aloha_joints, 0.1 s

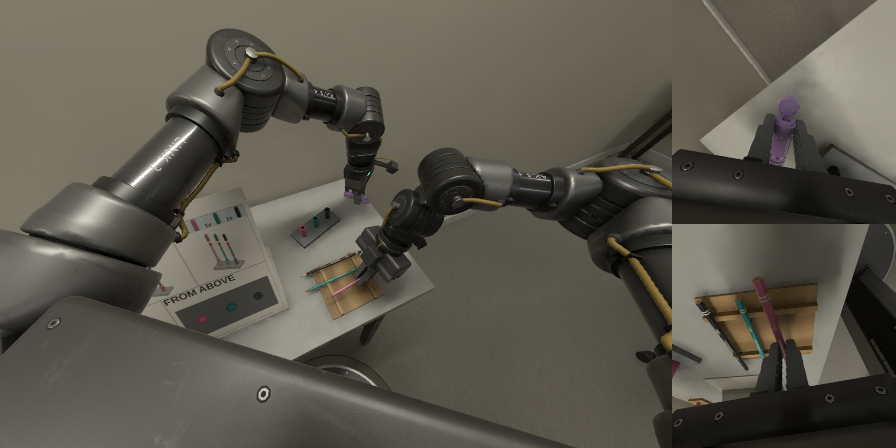R joints 85 13 -89 115 -68 7 56, 357 18 57, -27 35 -90, -70 -72 -6, 7. L joints 104 1 -126 69 -56 21 -119, 631 71 46, 8 -4 -100, -98 19 -9, 23. Torso joints 608. Base. Head 14 52. Camera 124 18 547, 60 15 -78, 25 -97 0
[1.808, 0.015, -2.196, 1.210, -0.983, 0.370, -2.076, 0.21, 1.484, 0.229, -1.560, 2.011, -1.189, 0.123, 0.978, 0.06, 0.608, 0.000, 0.000, 0.000, 0.250, 0.901]

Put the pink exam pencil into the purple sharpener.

[1.861, 0.134, -2.136, 1.456, -0.854, 0.049, -2.023, 0.00, 1.526, 0.312, -1.526, 2.047, -1.130, 0.197, 0.688, 0.00, 0.609, 0.000, 0.000, 0.000, 0.249, 0.901]
